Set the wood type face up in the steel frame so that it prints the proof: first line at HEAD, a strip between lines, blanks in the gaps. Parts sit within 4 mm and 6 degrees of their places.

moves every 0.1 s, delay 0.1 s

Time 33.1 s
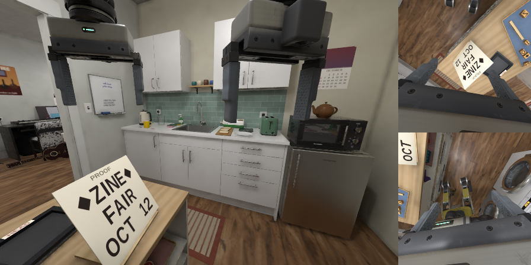C513 R526507298500600500598500521110e584481267 L455502316500600500402500478110e434481256 E487513

B501500488
B501500489
B501500490
B501500491
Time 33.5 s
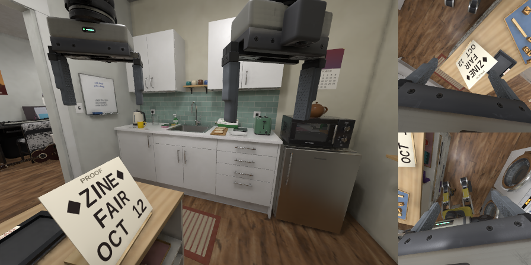C513 R526507298500600500598500521110e584481267 L455502316500600500402500478110e434482256 E487513

B501500492
B501500494
B500500495
B500500495
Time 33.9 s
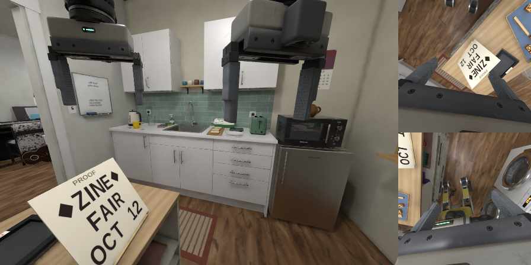C513 R526507298500600500598500521110e584481267 L455502316500600500402500478110e434482256 E487513

B500500496
hold
B500500499
hold
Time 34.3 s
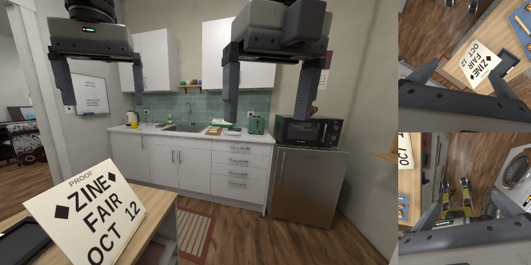C513 R526507298500600500598500521110e584481267 L455502316500600500402500478110e434482256 E487513

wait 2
E507502
E529509
E561520
E595531
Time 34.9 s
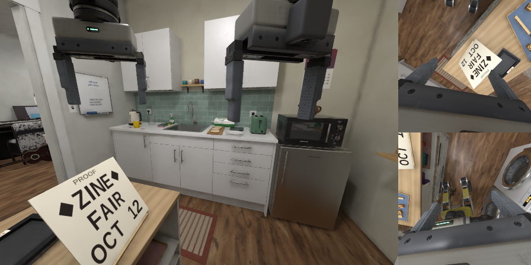C513 R528507297500600500598500518110e585481264 L458502317500600500402500482110e435481258 E489513

E622540
E636545
E637545
E624540
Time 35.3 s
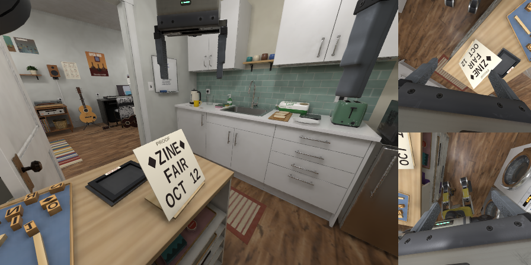C522 R557503277500600500596500472110e594477222 L504498326500600500404500528110e456478284 E516522

E598531
E562520
hold
hold
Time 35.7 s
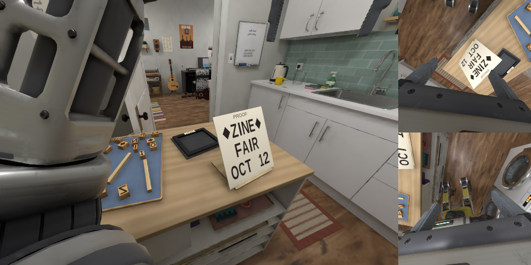C531 R574500246500600500573500432110e582474181 L548494315500600500427500568110e487474298 E543531

hold
hold
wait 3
L500500501
L498501503
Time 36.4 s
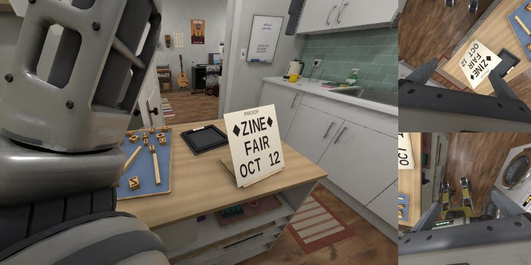C531 R575499243500600500570500429110e580473178 L552494313500600500430500571110e490474298 E545532

L496504507499500500500
L494506511497499500500
L492508515496499500500
L490510518496499500500e491507518
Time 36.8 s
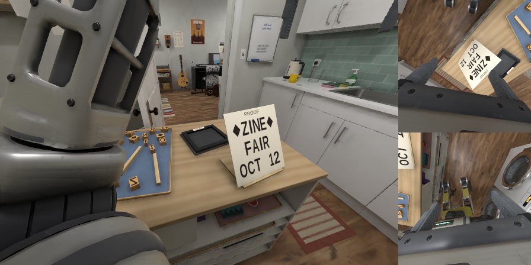C531 R575499243500600500570500429110e580473178 L550495315500600498429501571110e488474301 E545532

L488512521496499500500e489509522
L485514524495499500500e486511524
L483517526495499500500e483513526
L480520528495499500500e480515527
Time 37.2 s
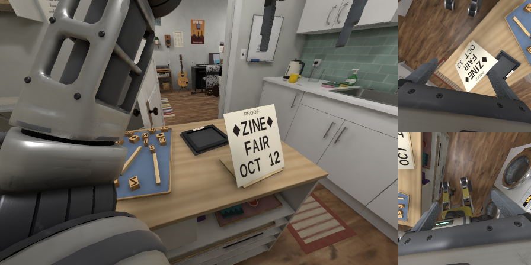C531 R575499243500600500570500429110e580473178 L545500324500600491428506569110e483478310 E545532

L477523530494498499500e477518528
L475526530494498499500e474522528
L472529531494498499500e472524527
L470531530495497499500e469527525
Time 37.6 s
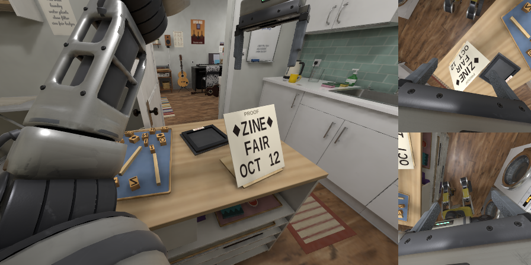C531 R575499243500600500570500429110e580473178 L535510337501599483427513567110e473486322 E545532

L467533529495497498500e466530523
L464535528496496498500e464533520
L461537526496495498500e462534517
L459538523497495498500e460535512
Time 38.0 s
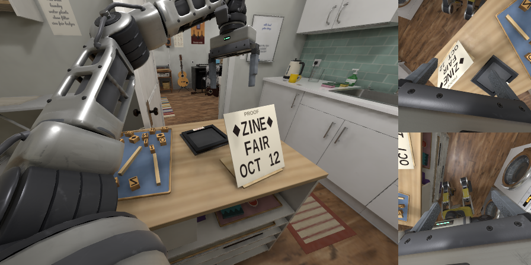C531 R575499243500600500570500429110e580473178 L521525350505597476424519562110e459499332 E545532

L457538521498494498500e459535507
L455538518499493498500e458536502
L453537515500493498500e457535497
L451536512501492499500e458534492
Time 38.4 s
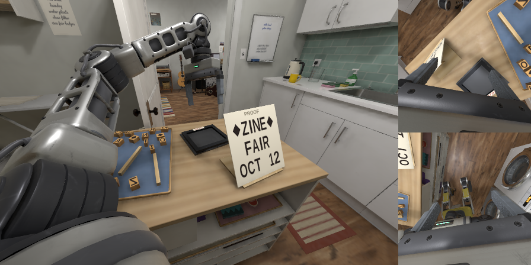C531 R575499243500600500570500429110e580473178 L503541359511596473419524554110e441514336 E545532

L450534509501491500500e458532486
L450532505502491500500e460529482
L450530502503491501500
L450527499504491502500
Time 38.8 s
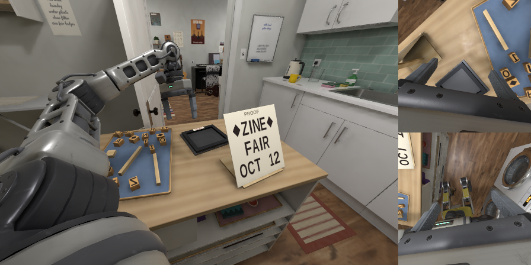C531 R575499243500600500570500429110e580473178 L481557363516596477413524544110e422528330 E545532

L450524496504491503500
L452521494504490504500e469517471
L454518492504490504500e472512469
L456514491504491505500e475508468
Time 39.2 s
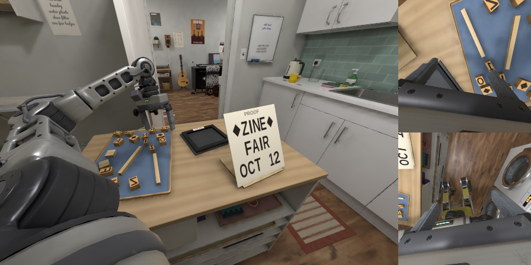C531 R575499243500600500571500429110e580473178 L459568362515598485407519532110e407538318 E545532

L458511490504492505500
L462509489504493505500
L466507489504493505500
L470505489503494505500
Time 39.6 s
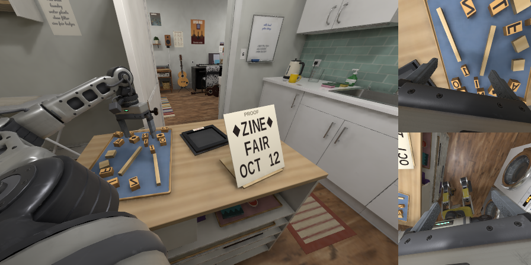C531 R575499243500600500570500429110e580473178 L441573358509599493403511521110e398541305 E545532

L474504490503494505500e491499480
L478503491502495505500e492497482
L483501493502497504500e494498486
L488501495501498502500
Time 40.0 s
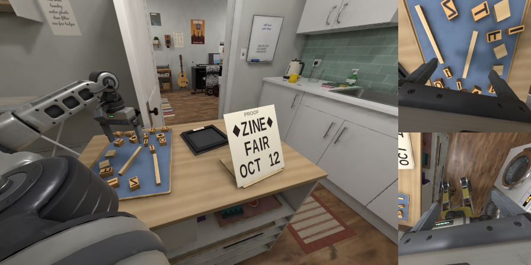C531 R575499243500600500570500429110e580473178 L429575353502600498401503512110e393542295 E545532

L493500497501498501500
L496500498
hold
hold
